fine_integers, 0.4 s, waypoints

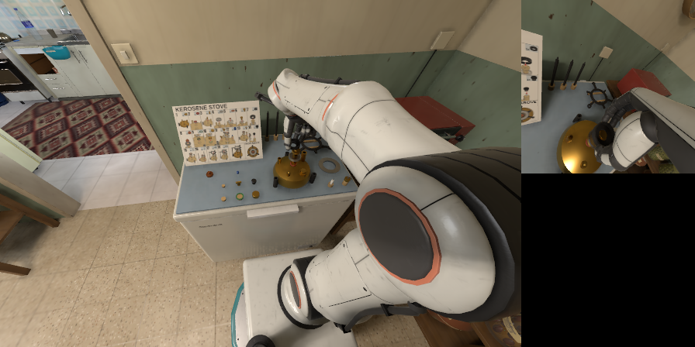R 557 -72 242, 0 1 -100, 66 -76 -1, 50, tips 21 29 176, 34 101 178, 9 101 178, -14 60 80, -31 59 72. Base. Head -8 50. Camera 17 145 708, 64 -9 -77, -14 -99 0
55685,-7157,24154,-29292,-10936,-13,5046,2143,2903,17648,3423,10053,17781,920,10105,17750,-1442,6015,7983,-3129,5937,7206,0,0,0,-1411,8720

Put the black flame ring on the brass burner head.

55776,-9105,22595,-29471,-10779,-63,3557,2216,3861,17517,3360,9574,17687,910,9608,17597,-1473,6046,7966,-3052,5891,7265,1,14,0,-1413,8717
